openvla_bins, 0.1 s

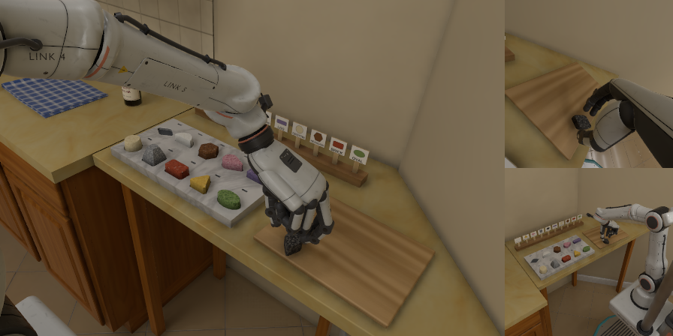R 80 115 760, -5 80 59, 89 31 -35, 46, tips 22 33 177, 34 101 178, 9 101 178, -14 57 94, -31 55 84. Base. Camera 604, 4 -81 -58

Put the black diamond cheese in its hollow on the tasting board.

128 129 128 128 128 128 82 128 128 128 128 128 128 128 127 128 128 128 128 128 128 128 128 128 128
